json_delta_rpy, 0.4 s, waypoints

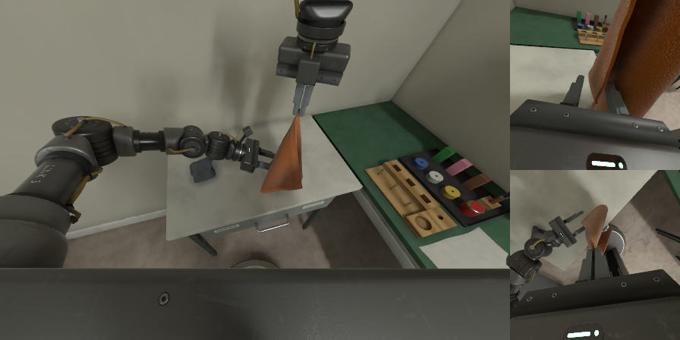R 447 -97 1193, 0 0 -100, -34 -94 0, 3. L 491 -72 943, -6 -94 -34, -100 6 0, 40. Base. Head 0 55. Camera 122 0 1421, 57 0 -82, 0 -100 0

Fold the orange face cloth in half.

{"right": {"position": {"x": 0.3, "y": -0.2, "z": 0.0}, "rotation": {"roll": 0.0, "pitch": 0.0, "yaw": -0.1}, "grip": 0.00}, "left": {"position": {"x": 0.1, "y": 0.1, "z": 0.1}, "grip": 0.00}, "base": {"forward": 0.1, "left": 0.0, "turn_left": 0.0}}
